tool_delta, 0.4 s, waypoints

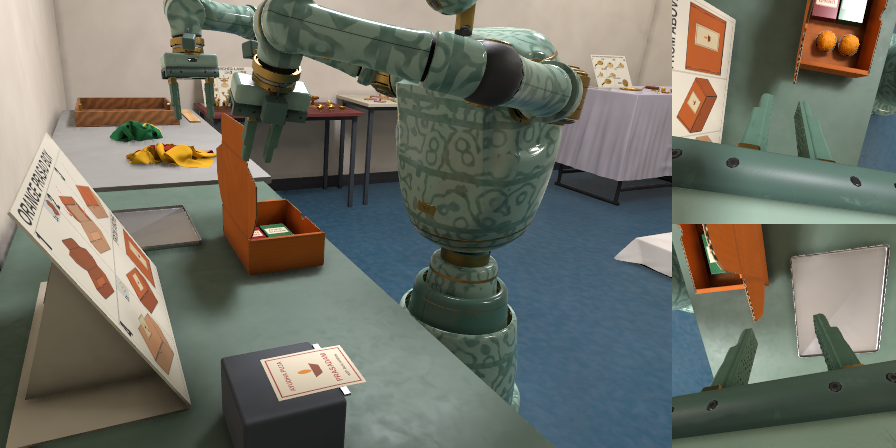R -296 164 1120, 10 98 -18, -86 0 -51, 59. L -117 176 809, -24 92 31, 92 12 37, 24. Base. Camera 428, 2 34 94, 100 -4 0

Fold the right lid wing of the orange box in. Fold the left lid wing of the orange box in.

R500500500500500500500 L500500500500500500500 B510607407
